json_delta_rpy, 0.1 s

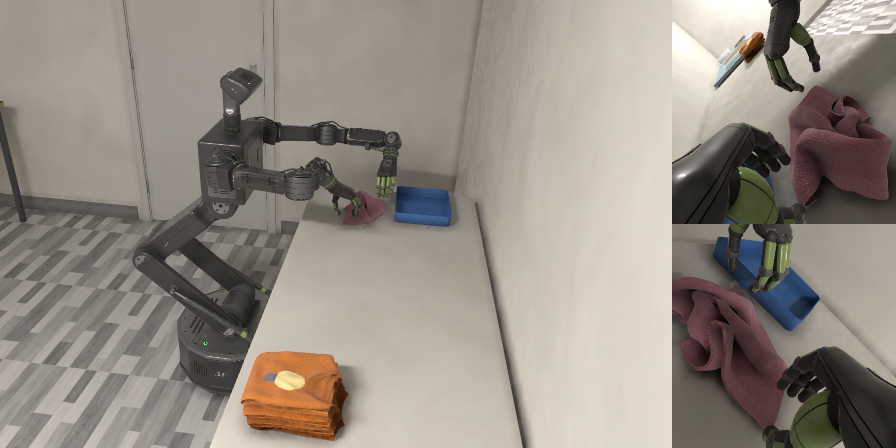R 460 0 831, 8 1 -100, 97 21 8, 41, tips 15 19 124, 21 75 125, 4 75 126, -12 75 122, -28 78 109. L 587 177 845, 4 -17 -99, 14 98 -16, 45, tips 15 -17 124, 21 -77 125, 4 -77 125, -12 -77 122, -28 -79 109. Base. Camera 656 -1959 1827, -10 88 -47, 99 14 4

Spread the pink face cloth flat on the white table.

{"right": {"position": {"x": -0.1, "y": 0.4, "z": -1.8}}, "left": {"position": {"x": 0.1, "y": -0.2, "z": -2.3}, "rotation": {"roll": -0.1, "pitch": 0.0, "yaw": -0.7}, "grip": 0.46}}
